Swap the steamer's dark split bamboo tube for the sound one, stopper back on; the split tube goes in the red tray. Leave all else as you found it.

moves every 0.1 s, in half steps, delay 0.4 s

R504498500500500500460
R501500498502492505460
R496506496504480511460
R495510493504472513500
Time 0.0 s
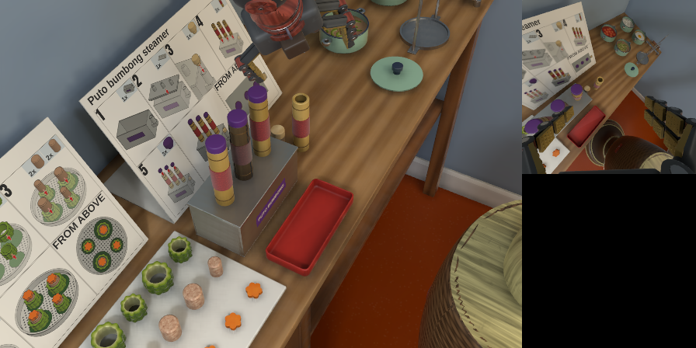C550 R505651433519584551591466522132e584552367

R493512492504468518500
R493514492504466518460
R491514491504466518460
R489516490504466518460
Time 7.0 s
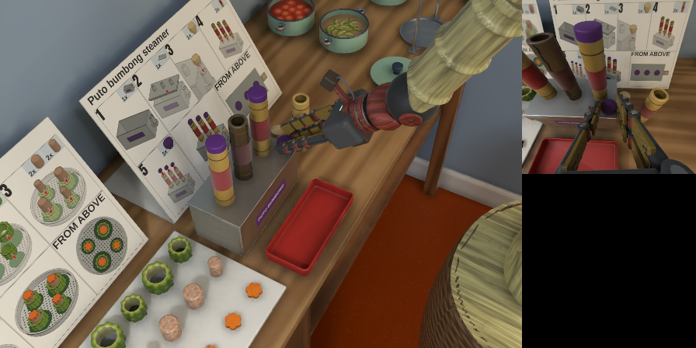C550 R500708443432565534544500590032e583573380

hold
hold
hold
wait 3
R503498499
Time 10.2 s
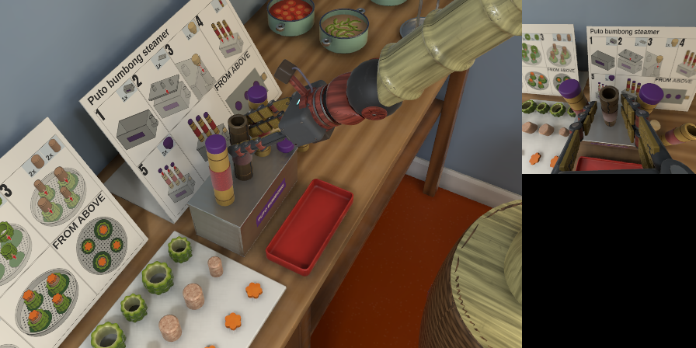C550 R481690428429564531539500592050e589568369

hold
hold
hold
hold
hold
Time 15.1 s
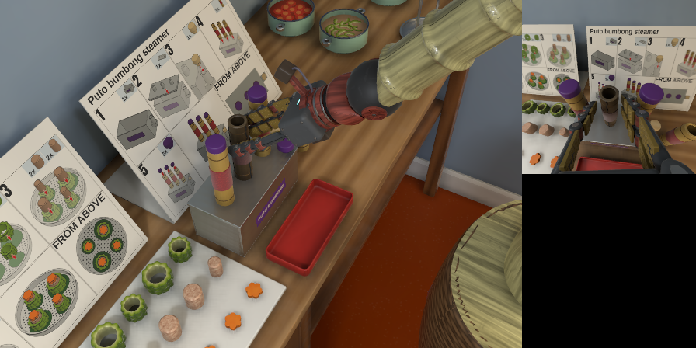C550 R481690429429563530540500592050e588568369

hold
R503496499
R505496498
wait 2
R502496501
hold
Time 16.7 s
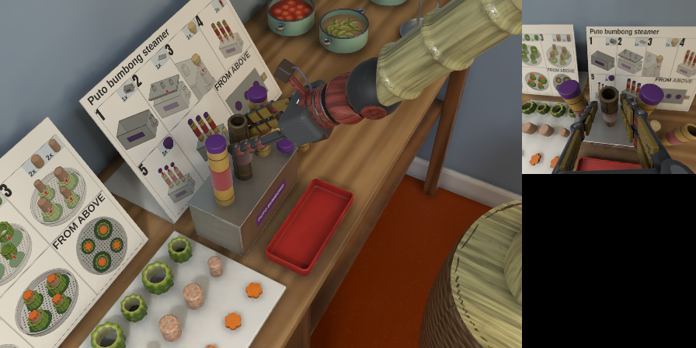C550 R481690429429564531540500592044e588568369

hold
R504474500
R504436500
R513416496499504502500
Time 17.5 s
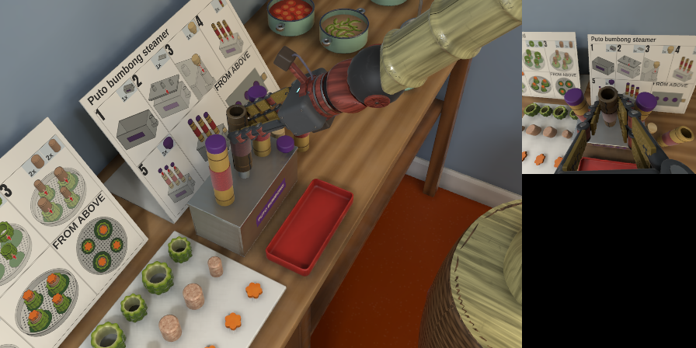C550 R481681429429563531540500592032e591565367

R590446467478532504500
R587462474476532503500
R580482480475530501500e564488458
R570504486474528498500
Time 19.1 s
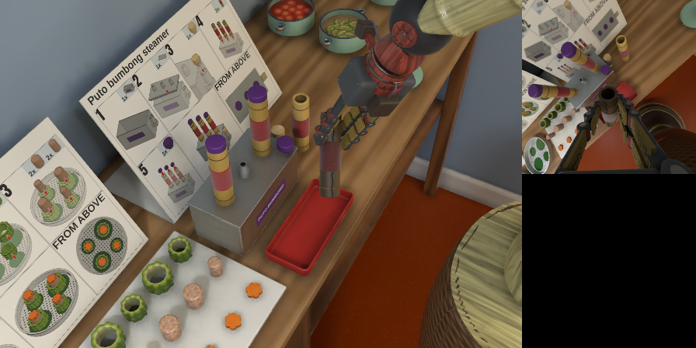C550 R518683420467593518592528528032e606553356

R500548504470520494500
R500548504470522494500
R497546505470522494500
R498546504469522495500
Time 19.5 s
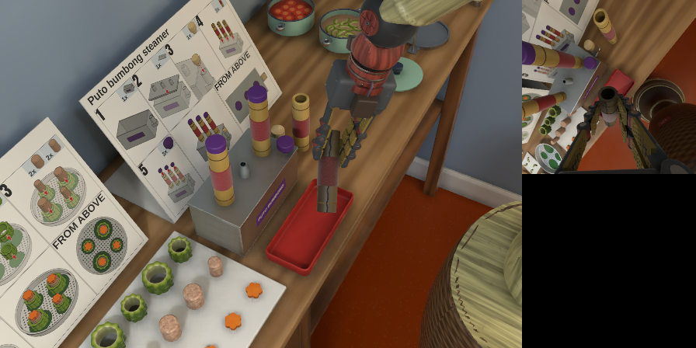C550 R517694422476597500597524506032e591553369

R498546504468522497500
R499546502470522498500
R497546501470522498500
R497546501469522500500
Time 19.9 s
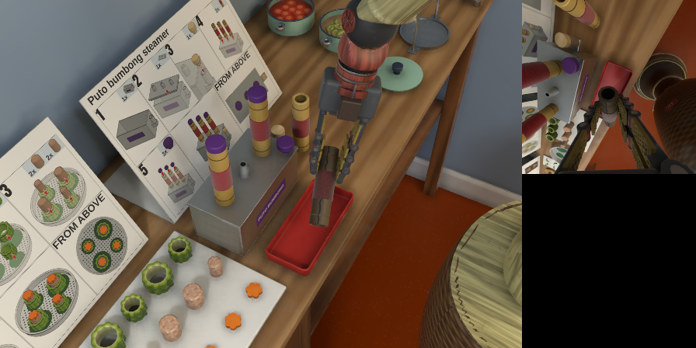C550 R516705423479596480597518485032e578558384

R496546500468522502500
R496544500470522501500
R496540500472520502500
R498526499481514502500
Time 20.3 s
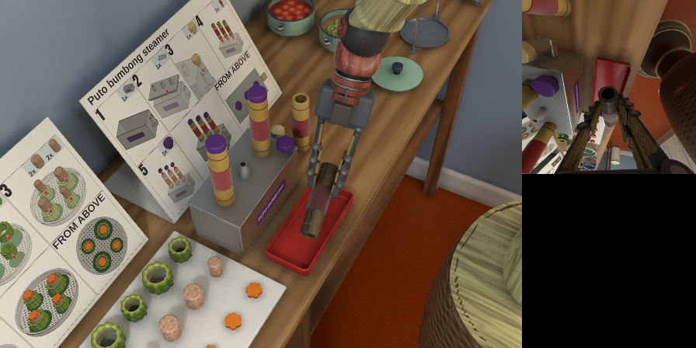C550 R515716423476589461593510466032e568566401

R501512498493508501500
Re502514501
R502496496500500500500
hold
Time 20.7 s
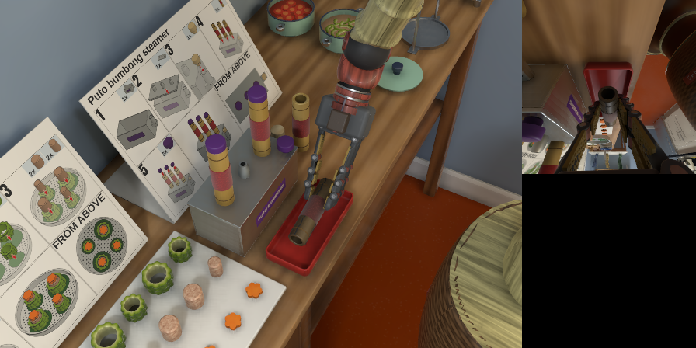C550 R513726424469579447587501451032e563578416

hold
hold
hold
hold
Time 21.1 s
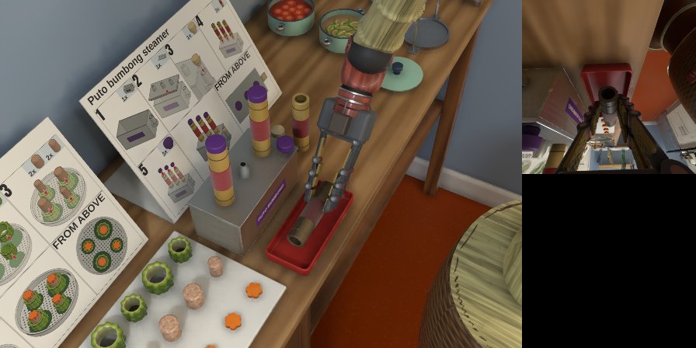C550 R514726423468578446586500449032e563580418

R501496498
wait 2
R501498498
R501500498
R501514498
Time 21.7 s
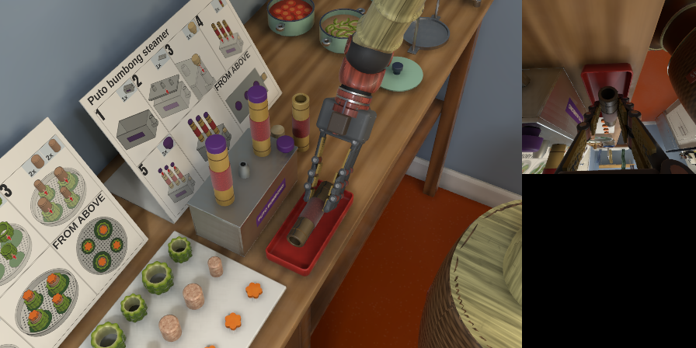C550 R513726423468578446586500449032e563580418

R503530499
R503530499497502501500
R501518498
R501506498502500501500
hold
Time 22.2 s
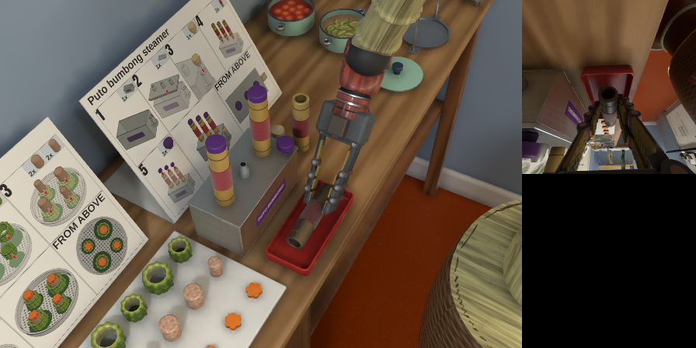C550 R513729423468578446586500449032e562581419

hold
hold
R502498501500500500513
hold
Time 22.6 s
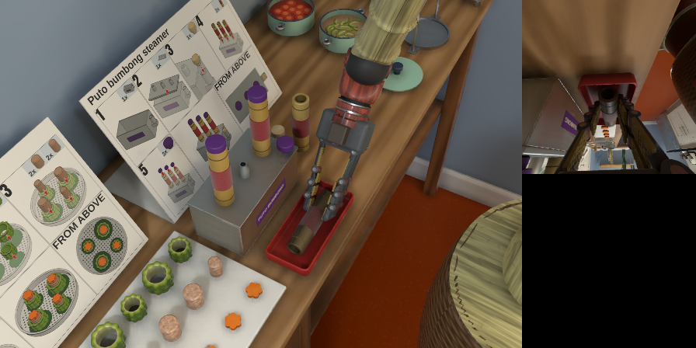C550 R513733423467577445586500449032e561585422

hold
hold
hold
hold
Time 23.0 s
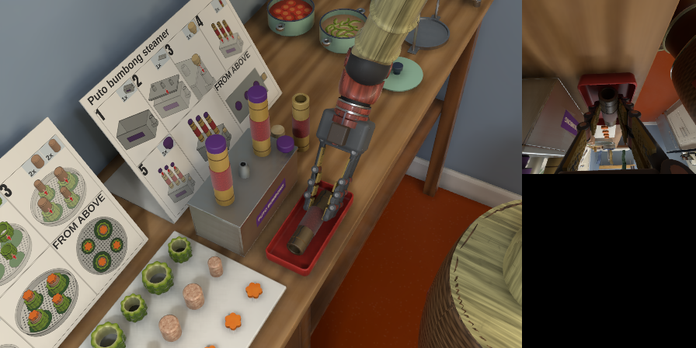C550 R513733423468577446586500449032e561585422

R501492498
R501468498
R501444498
R503448499509492500500
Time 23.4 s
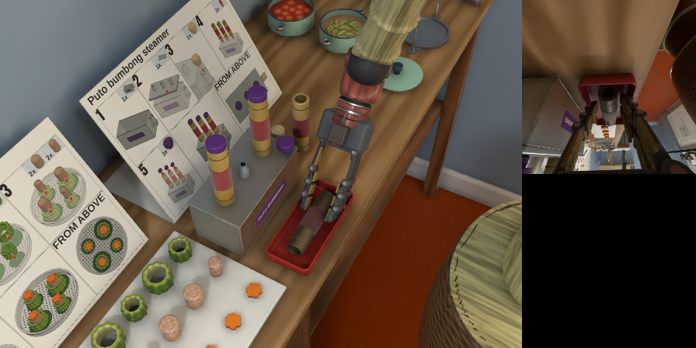C550 R513733423467577446586500449045e561585422

R503464499517482497500
R502476501522476496500
R501482503526474497500
R503484504528472498500
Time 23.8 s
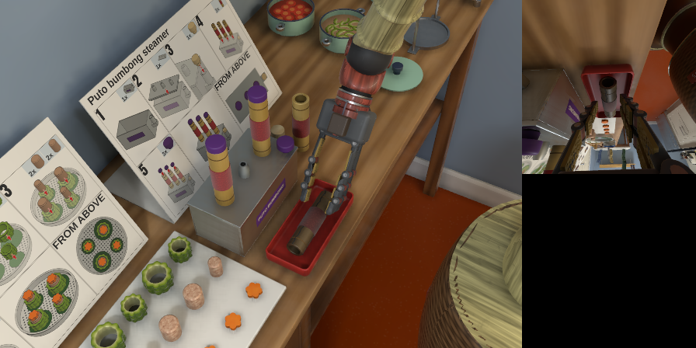C550 R513726424468578446586501449045e563581419

R505482507529472497500
R505480507528472498500
R504482509528474498500
R505484512528474498500
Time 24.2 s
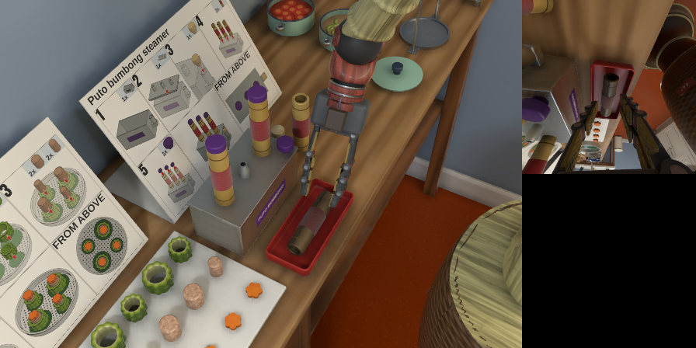C550 R514722424478587456594507466045e564574410

R507484513528472498500
R506484514527472500500
R505484516529472501500
R505484516529472501500
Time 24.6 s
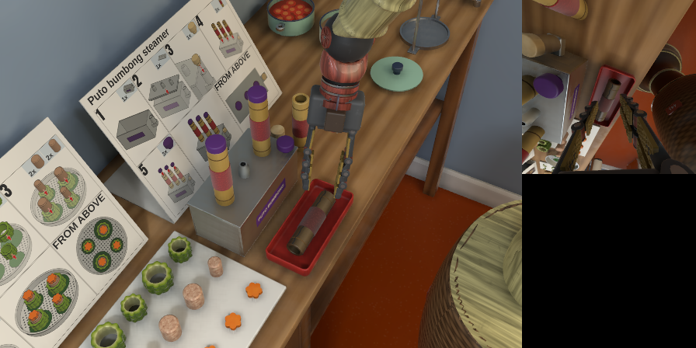C550 R514718426487595472599510488045e565568400

R507484517528472503500
R507484517526472502500
R508484520526472502500
R507486521527472505500
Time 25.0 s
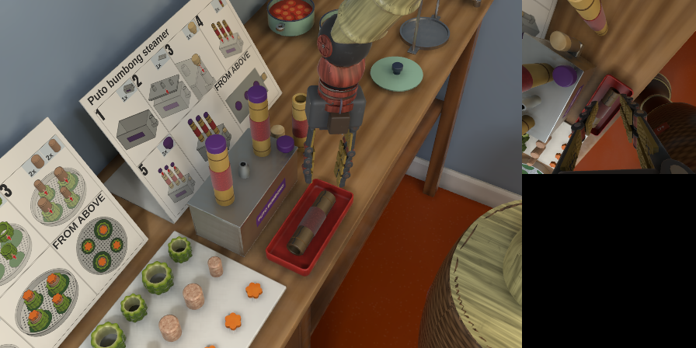C550 R515716429491599490599510511045e568564392

R507486521526472506500
R509486522524472505500
R510488525524470505500
R508488529526470506500
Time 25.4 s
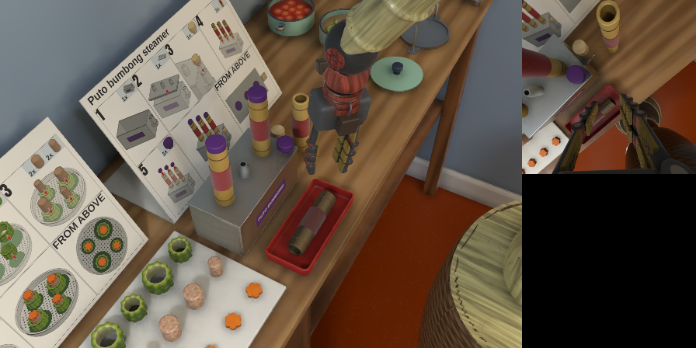C550 R516713434489599508594508534045e572562386

R511490528523470507500
R510490530521472508500e506494505
R511490532520472510500
R509492536520472510500
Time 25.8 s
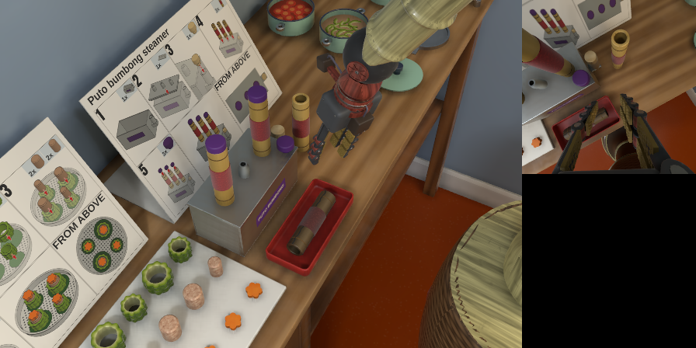C550 R518711439480595523583504556045e577560381

R509498536515472510500
R510496538513470513500e500500545
R511494539512470517500
R511494539511468519500
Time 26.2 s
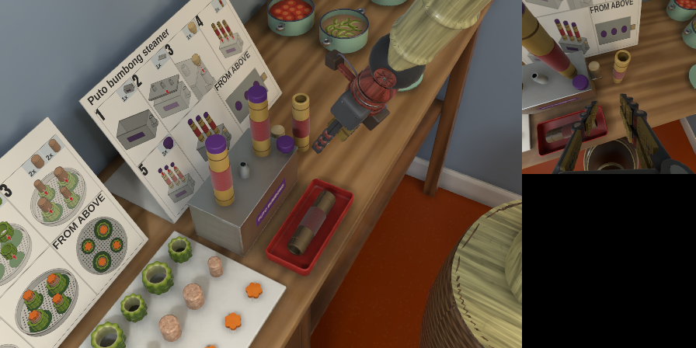C550 R519709445468589532569498572045e578558383

R507496539509466518500
R504500540505466516500
R503500538503466517500
R503498535503466517500
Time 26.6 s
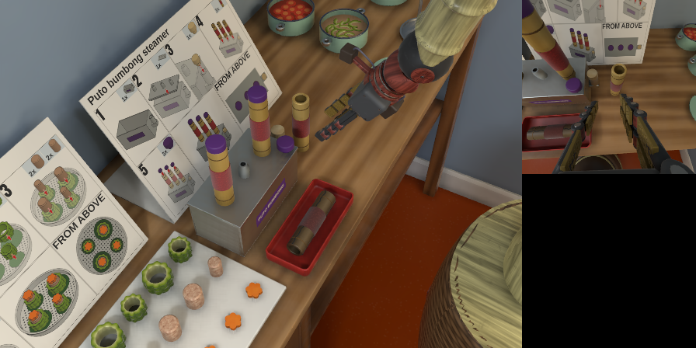C550 R520708454451582531551497586045e577556393

R502498532503466517500
R502500528501466516500
R499500524500466513500
R500498518502474510500
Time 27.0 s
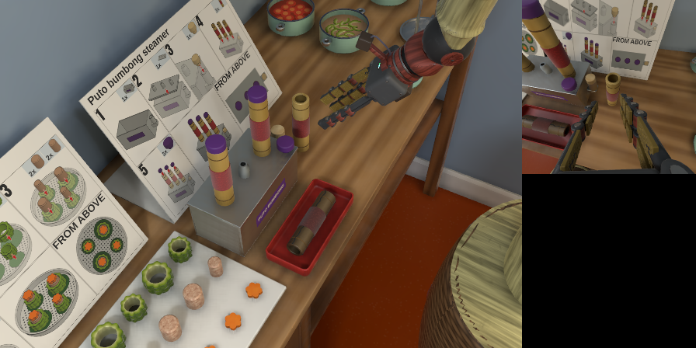C550 R520709462434573519527500596045e580561409

hold
hold
hold
hold
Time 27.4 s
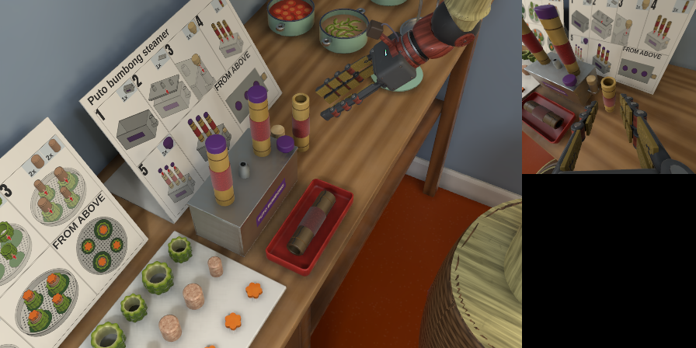C550 R520709469424565501502501600045e583568424

hold
R470506498500500500513
R440514494
R429522493
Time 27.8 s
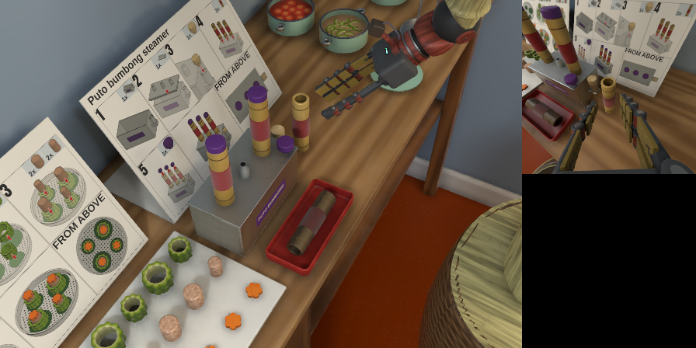C550 R520709469423564500499500600045e583569426

R440520494
R469512495
R493500496
hold
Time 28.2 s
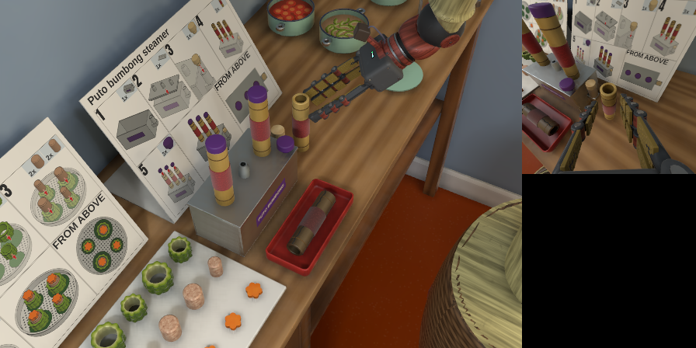C550 R512711469424564499499500600045e579571427

hold
hold
R498498499
hold
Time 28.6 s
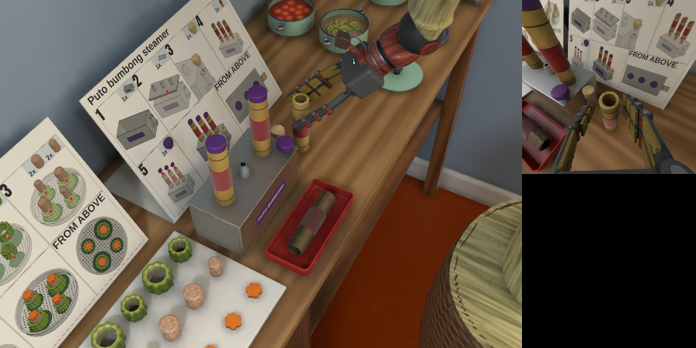C550 R506714468424565499499500600058e574573429

hold
hold
hold
hold
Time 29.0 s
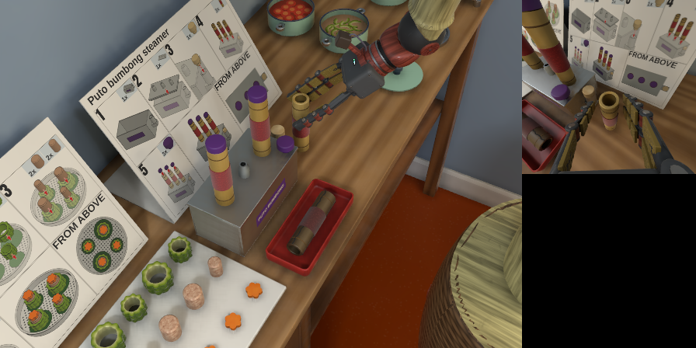C550 R506714469424564499499500600058e574573429

R500496496
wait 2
R499496497
hold
R499496497500500500466
hold
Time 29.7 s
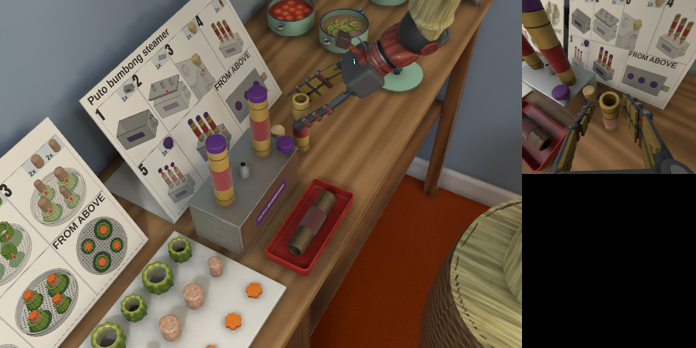C550 R506714468424564500499500600058e574573428

hold
hold
hold
hold
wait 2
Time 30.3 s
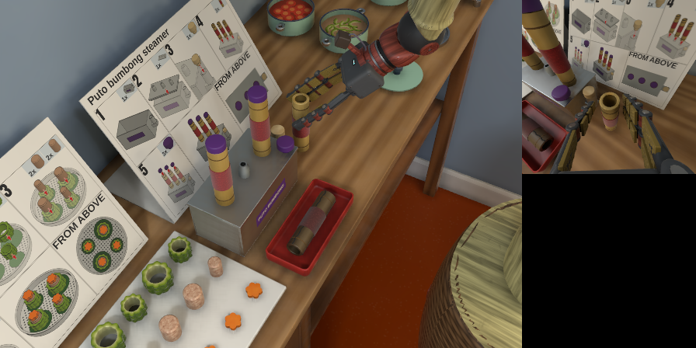C550 R506714468424564499499500600054e574573428

hold
hold
R502492496
R503464495500502500500
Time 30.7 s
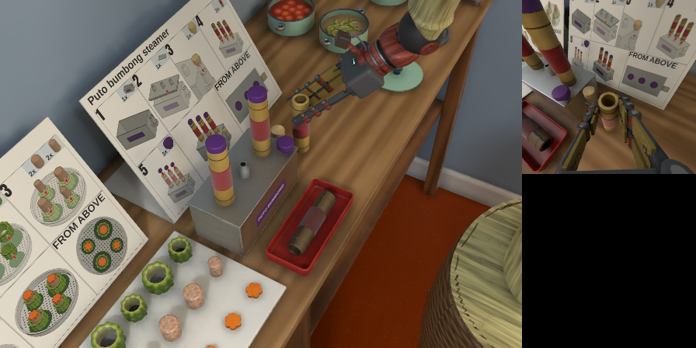C550 R506714468424564499499500600033e574573428

R505432491500506500500
R510410471501510498500
R516404450500512500500
R515404436500514500500
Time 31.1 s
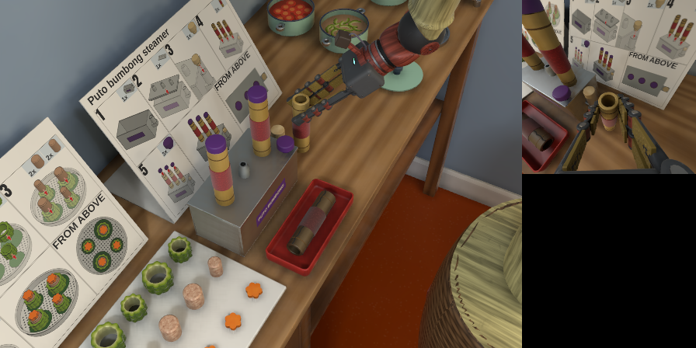C550 R506713468424564499500500600033e574573428

R508408430500514500500
R497418422500514500500
R484430416499514502500
R467446410499514502500
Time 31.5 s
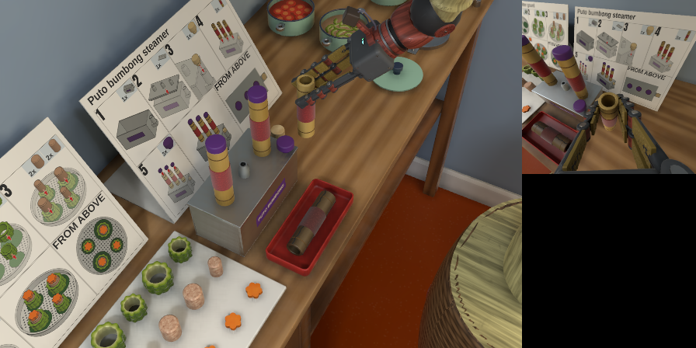C550 R509694461424565506508500600032e580560411

R455462408497512501500
R440480416499512502500
R429494433499512502500
R420506459499512502500
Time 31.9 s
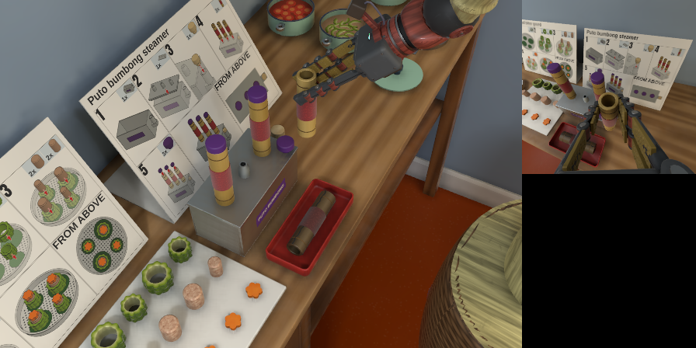C550 R507678444425564516520499598032e588549382

R418514485499510502500
R429520507499506502500
R446518518499504502500
R472510515
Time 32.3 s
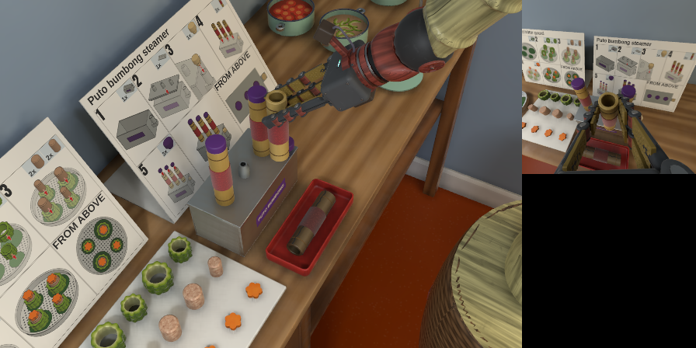C550 R493675428427565523530499595032e592548368

hold
hold
hold
hold
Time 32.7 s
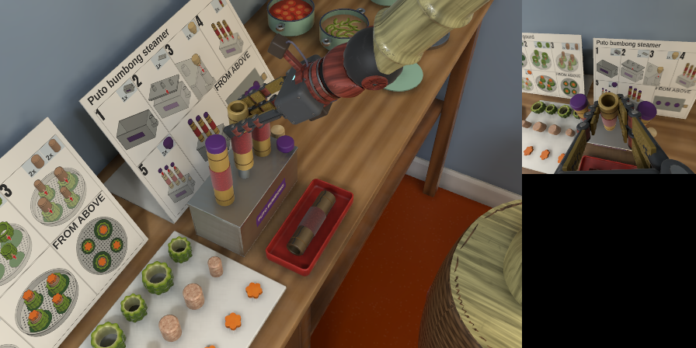C550 R478680429429565526535500594032e583552373

hold
R500498504
R502498505
hold
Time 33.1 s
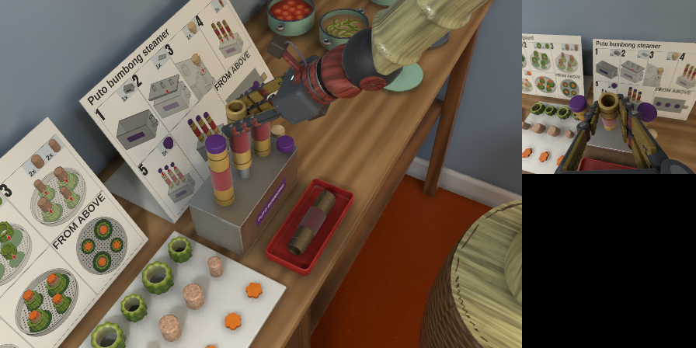C550 R478680429428564527535500594032e582553374

hold
hold
R504502502503500499500
R504510504504500497500
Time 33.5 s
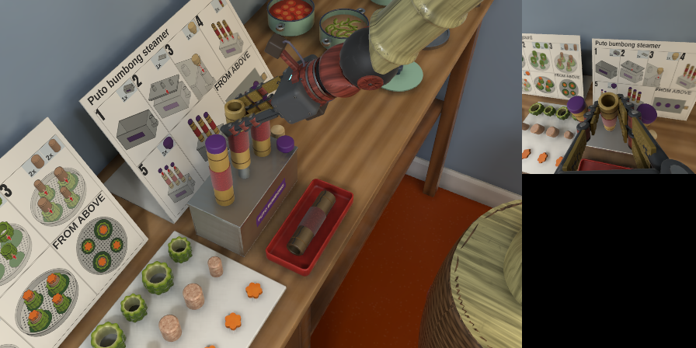C550 R478680430428565527535500594032e581553374

R504518502
R502526501
R504534500
R504534502
R504518502
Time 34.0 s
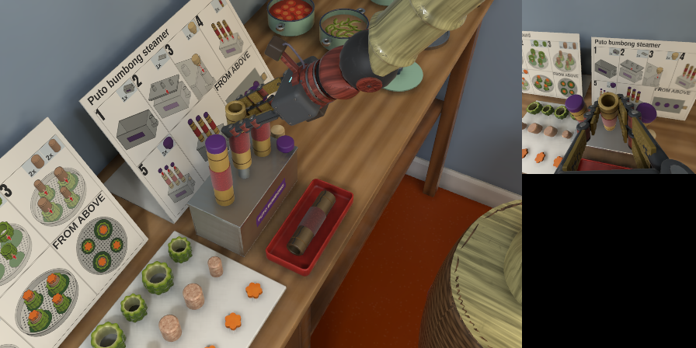C550 R478681430429565527535498594032e581554375

R504504500
hold
hold
R504504500499500497517
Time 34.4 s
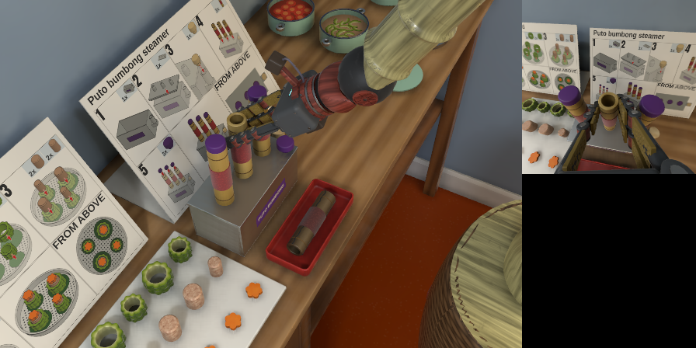C550 R478689430429565527535498594033e576557378

hold
hold
hold
hold
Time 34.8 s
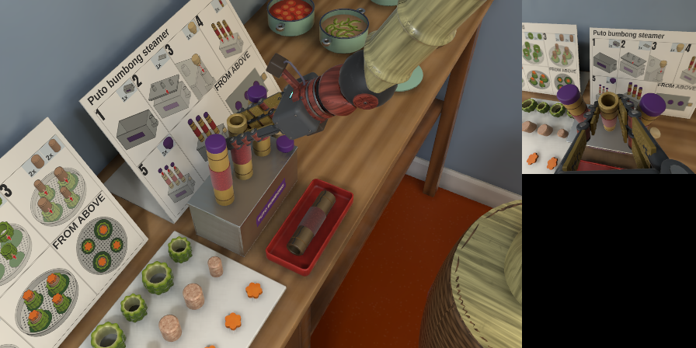C550 R478689430428564528535498594032e575557378

hold
hold
hold
R508494497
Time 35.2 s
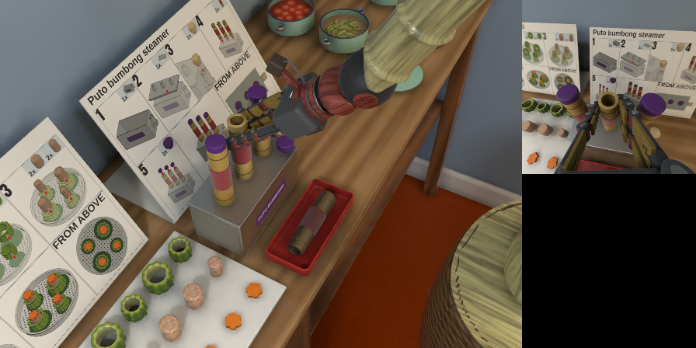C550 R478690430429565527535499594035e575557378

R527492491
R548492484
R565492481499502502500
R572500487500504500500
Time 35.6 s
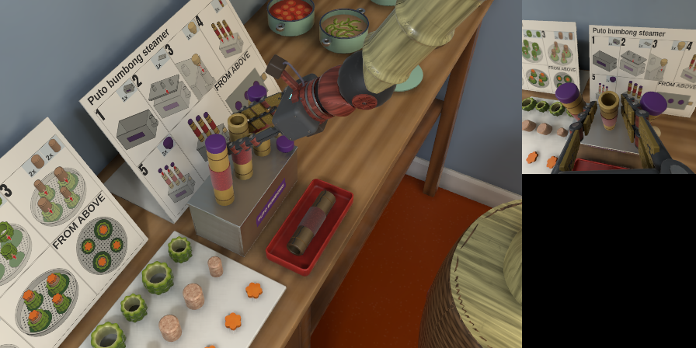C550 R478690430429565528535498594050e575557378

R569518506500506500500
R563536525498508499500
R556550544498510499500
R550556552498510499500
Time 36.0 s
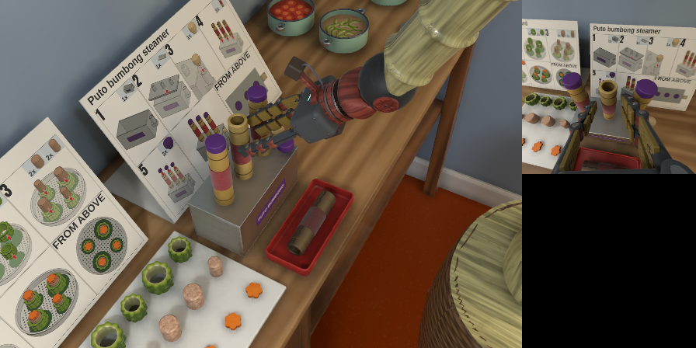C550 R487689427429565528535499594050e582556374

R538550548498508499500
R528538539500506500500
R516520522
hold
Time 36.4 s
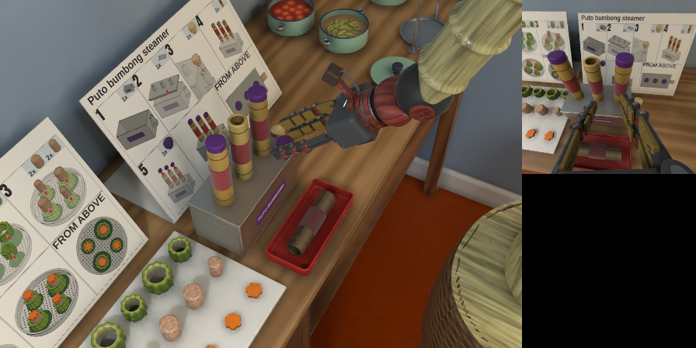C550 R501696432431565531540499591050e582557378

hold
R502496496500502500500
hold
hold
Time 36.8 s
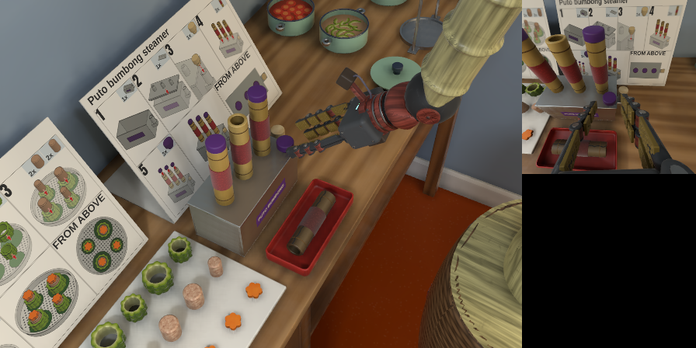C550 R506705440432565533544500590050e578562387

hold
hold
R503496499
R503494499
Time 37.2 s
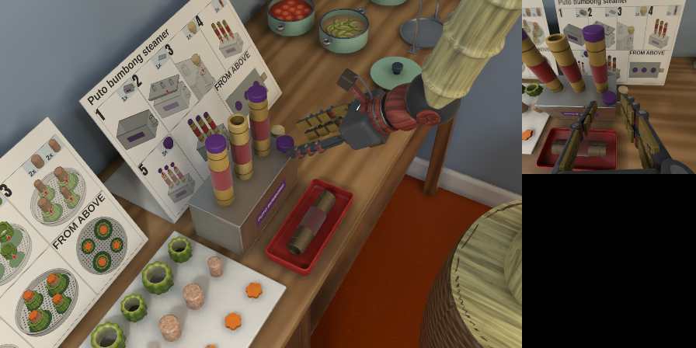C550 R506705439432565534545500589050e578562387

hold
R503496499
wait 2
R487502507
R473508513
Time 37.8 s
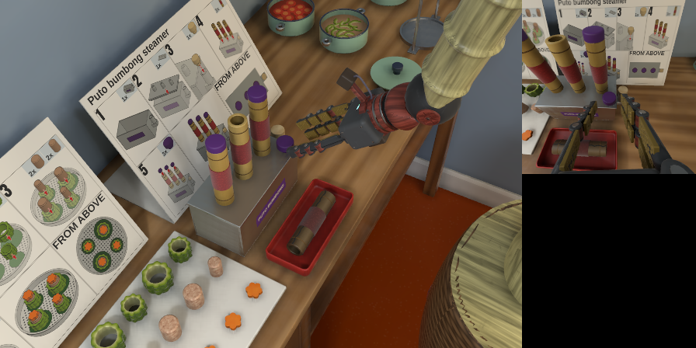C550 R506705439432565534545500589050e578562387

R468512515
R474512512
R487506507
hold
hold
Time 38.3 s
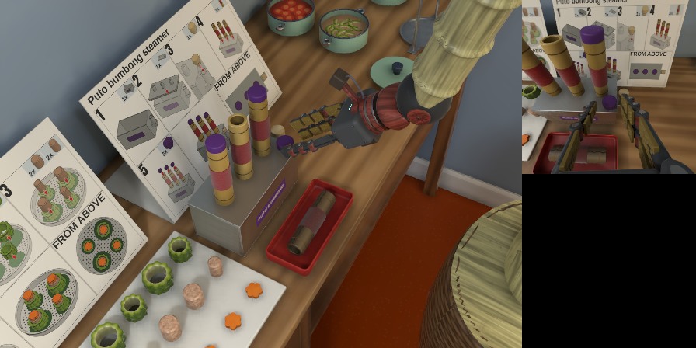C550 R502706441432565534545500589050e576563388

hold
R503498499500500500476
hold
hold
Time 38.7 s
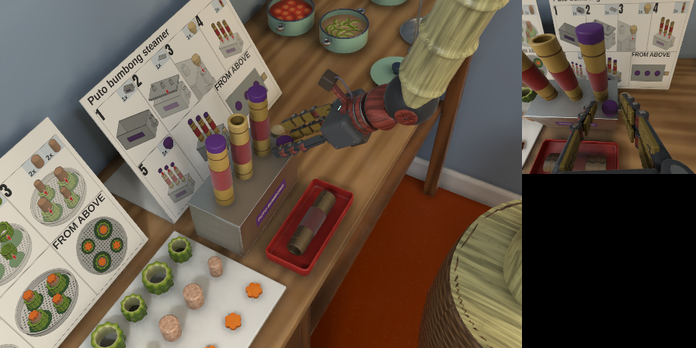C550 R500708443432565534545500589050e573565391

hold
hold
hold
hold
